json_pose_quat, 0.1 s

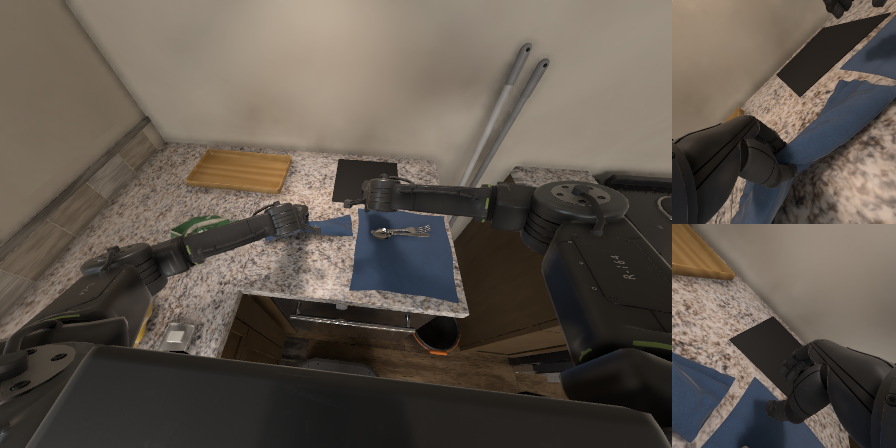R 590 -40 1012, 12 2 -99, 99 9 12, 35, tips 12 16 104, 18 63 105, 3 63 105, -10 63 102, -23 66 92. L 530 151 949, 5 0 -100, -100 0 -5, 6, tips 13 -31 104, 17 -50 106, 4 -49 105, -11 -44 102, -23 -46 92. Base. Head 6 54. Camera 127 8 1541, 58 6 -81, 10 -100 0
{"right": {"position": [0.590, -0.040, 1.012], "rotation": [0.039, 0.673, 0.737, 0.046], "gripper": 0.035, "thumb": [0.012, 0.016, 0.104], "index": [0.018, 0.063, 0.105], "middle": [0.003, 0.063, 0.105], "ring": [-0.010, 0.063, 0.102], "little": [-0.023, 0.066, 0.092]}, "left": {"position": [0.530, 0.151, 0.949], "rotation": [0.019, -0.707, 0.706, -0.016], "gripper": 0.006, "thumb": [0.013, -0.031, 0.104], "index": [0.017, -0.050, 0.106], "middle": [0.004, -0.049, 0.105], "ring": [-0.011, -0.044, 0.102], "little": [-0.023, -0.046, 0.092]}, "base": [0.000, 0.000, 0.000], "head": [0.100, 0.948]}

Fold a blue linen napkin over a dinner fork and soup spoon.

{"right": {"position": [0.590, -0.039, 1.012], "thumb": [0.013, 0.016, 0.104], "little": [-0.023, 0.065, 0.092]}, "left": {"position": [0.529, 0.152, 0.951], "thumb": [0.013, -0.031, 0.105], "index": [0.017, -0.049, 0.105]}}
